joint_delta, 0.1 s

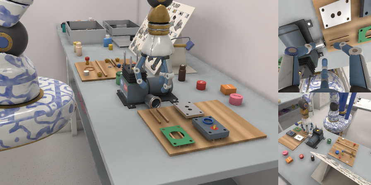R joints 2 19 -10 114 3 47 120, 460 -79 86, 1 -2 -100, -69 -72 0, 57, tips 0 -36 146, 31 18 147, -31 18 146. Torso joints 541. Base. Camera 167 -825 406, 28 87 -40, 96 -29 3

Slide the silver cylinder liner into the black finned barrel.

R497526501511506462505501t500500500i500500500m499501501 B500500500
